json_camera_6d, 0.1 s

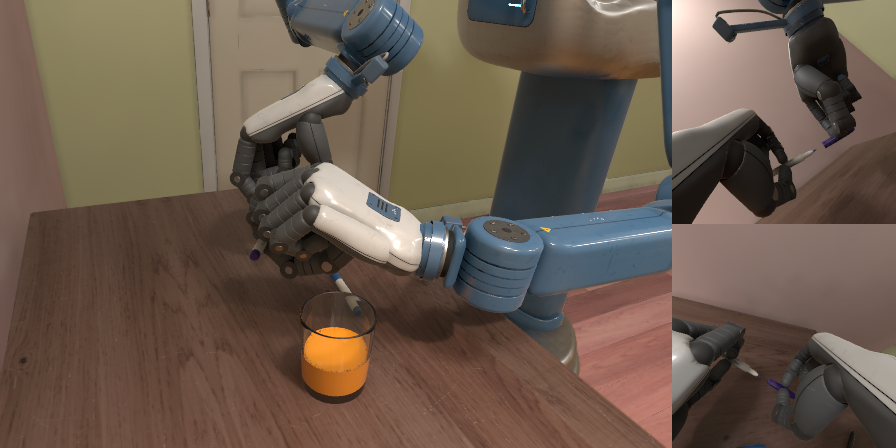R -81 -19 690, -6 94 33, -100 -8 5, 0, tips 25 53 154, 26 78 157, 9 63 89, -14 61 80, -31 59 73. L -95 23 581, -86 37 35, 48 80 34, 0, tips 24 -52 155, 26 -77 157, 9 -64 89, -14 -60 80, -31 -60 73. Camera 394, 6 -89 -44
{"right": {"position": [-0.081, -0.019, 0.690], "rotation": [-0.077, 0.322, -0.944, -0.995, -0.085, 0.052], "gripper": 0.000, "thumb": [0.025, 0.053, 0.154], "index": [0.026, 0.078, 0.157], "middle": [0.009, 0.063, 0.089], "ring": [-0.014, 0.061, 0.080], "little": [-0.031, 0.059, 0.073]}, "left": {"position": [-0.095, 0.023, 0.581], "rotation": [0.152, -0.465, 0.872, 0.483, 0.805, 0.345], "gripper": 0.000, "thumb": [0.024, -0.052, 0.155], "index": [0.026, -0.077, 0.157], "middle": [0.009, -0.064, 0.089], "ring": [-0.014, -0.060, 0.080], "little": [-0.031, -0.060, 0.073]}}

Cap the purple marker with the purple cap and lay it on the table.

{"right": {"position": [-0.080, -0.013, 0.681], "rotation": [-0.073, 0.282, -0.957, -0.995, -0.087, 0.050], "gripper": 0.000, "thumb": [0.026, 0.057, 0.153], "index": [0.027, 0.072, 0.154], "middle": [0.009, 0.063, 0.089], "ring": [-0.014, 0.061, 0.080], "little": [-0.031, 0.059, 0.073]}, "left": {"position": [-0.095, 0.022, 0.582], "rotation": [0.153, -0.464, 0.872, 0.483, 0.805, 0.344], "gripper": 0.000, "thumb": [0.025, -0.058, 0.152], "index": [0.027, -0.071, 0.154], "middle": [0.009, -0.064, 0.089], "ring": [-0.014, -0.061, 0.079], "little": [-0.030, -0.060, 0.073]}}
